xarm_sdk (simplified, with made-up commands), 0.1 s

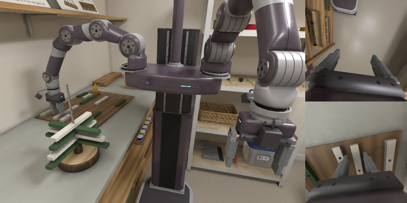R 63 -665 43, 0 0 -100, -11 -99 0, 44. L 499 245 239, 0 0 -100, 0 100 0, 94. Base. Camera 867 81 531, -90 -19 -39, -22 98 2
right.set_servo_cartesian([63.0, -665.0, 42.6, -180.0, -0.1, -6.5])
right.set_gripper_position(396)
left.set_servo_cartesian([499.0, 245.4, 239.3, 179.9, -0.1, 180.0])
left.set_gripper_position(850)
base.move(0.0, 0.0, 0.0)

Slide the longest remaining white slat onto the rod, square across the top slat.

right.set_servo_cartesian([63.5, -664.1, 26.4, -180.1, -0.1, -6.5])
left.set_servo_cartesian([499.0, 245.4, 239.4, 179.9, -0.1, 180.0])
base.move(0.2, -0.1, 0.0)
